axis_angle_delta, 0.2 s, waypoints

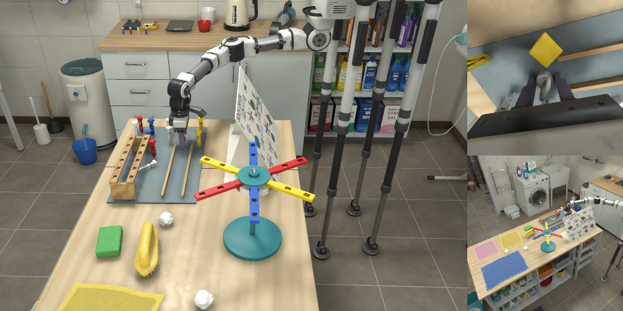R 807 348 882, 0 0 -100, 7 100 0, 39. Base. Camera 683 1705 1741, -4 -82 -57, -100 6 -1

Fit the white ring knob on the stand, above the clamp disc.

position: 0.0 0.0 0.0; rotation: 0.23 -0.56 0.80 0.1; gripper: 0.0
base: 0.0 0.0 0.0
